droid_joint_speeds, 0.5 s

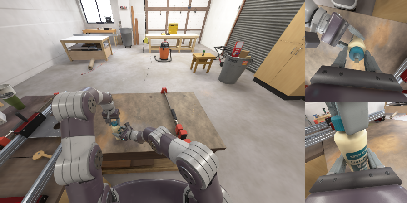R joints -38 34 70 45 146 45 17, 482 251 96, 45 85 -29, 89 -47 1, 61. L joints 8 32 0 99 0 49 -8, 481 249 190, 0 0 -100, 1 100 0, 51. Torso joints 808. Camera 27 -2 773, 76 -3 -65, -4 -100 0

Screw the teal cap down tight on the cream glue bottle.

[0.00, 0.00, 0.00, 0.00, 0.00, 0.00, 0.00, 0.46, 0.00, -0.02, 0.03, -0.01, 0.00, -0.01, 1.40, 0.46, 0.000]
